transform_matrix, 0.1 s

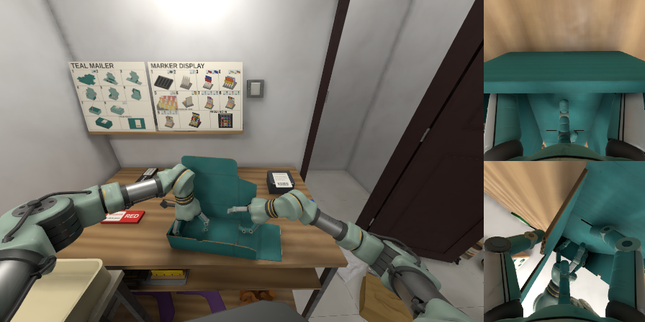R 549 -95 55, 48 66 -57, -84 54 -8, 74, tips 0 -41 143, 45 27 147, -36 21 143. L 553 82 18, -1 -1 -100, 99 16 -1, 72, tips 0 44 146, 38 -23 146, -38 -23 146. Base. Head -12 30. Camera 114 -19 561, 84 -18 -51, -21 -98 0
right matrix: -0.253 -0.838 0.483 0.549 -0.521 0.539 0.662 -0.095 -0.815 -0.084 -0.573 0.055; gripper: 0.074; thumb: 0.000 -0.041 0.143; index: 0.045 0.027 0.147; middle: -0.036 0.021 0.143
left matrix: -0.158 0.987 -0.012 0.553 0.987 0.158 -0.015 0.082 -0.013 -0.014 -1.000 0.018; gripper: 0.072; thumb: 0.000 0.044 0.146; index: 0.038 -0.023 0.146; middle: -0.038 -0.023 0.146
base: 0.000 0.000 0.000
head: -0.211 0.528

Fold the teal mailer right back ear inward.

right matrix: -0.405 -0.796 0.449 0.536 -0.484 0.603 0.634 -0.124 -0.776 0.039 -0.630 0.049; gripper: 0.058; thumb: 0.000 -0.033 0.135; index: 0.036 0.020 0.143; middle: -0.032 0.018 0.137
left matrix: -0.164 0.986 -0.012 0.553 0.986 0.164 -0.021 0.085 -0.019 -0.016 -1.000 0.006; index: 0.039 -0.022 0.147; middle: -0.038 -0.023 0.147
